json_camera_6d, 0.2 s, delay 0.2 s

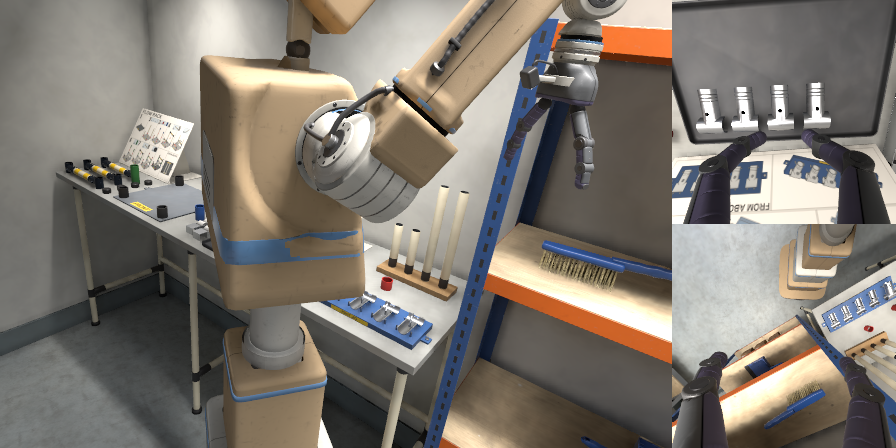R 321 -92 658, -11 92 39, -34 -40 85, 126, tips 0 -74 146, 0 74 147. L -203 -6 1434, -11 92 38, -79 -31 53, 40, tips 0 29 146, 0 -28 146. Base. Camera 670, 10 -92 -39
{"right": {"position": [0.321, -0.092, 0.658], "rotation": [-0.935, 0.041, -0.353, -0.339, -0.401, 0.851], "gripper": 0.126, "thumb": [0.000, -0.074, 0.146], "index": [0.000, 0.074, 0.147]}, "left": {"position": [-0.203, -0.006, 1.434], "rotation": [-0.605, 0.244, -0.758, -0.789, -0.311, 0.530], "gripper": 0.040, "thumb": [0.000, 0.029, 0.146], "index": [0.000, -0.028, 0.146]}, "base": [0.000, 0.000, 0.000]}

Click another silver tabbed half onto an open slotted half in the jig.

{"right": {"position": [0.321, -0.092, 0.658], "rotation": [-0.935, 0.041, -0.353, -0.339, -0.401, 0.851], "gripper": 0.126, "thumb": [0.000, -0.074, 0.146], "index": [0.000, 0.074, 0.147]}, "left": {"position": [-0.245, 0.001, 1.481], "rotation": [-0.604, 0.247, -0.757, -0.789, -0.315, 0.527], "gripper": 0.040, "thumb": [0.000, 0.029, 0.146], "index": [0.000, -0.028, 0.147]}, "base": [0.000, 0.000, 0.000]}
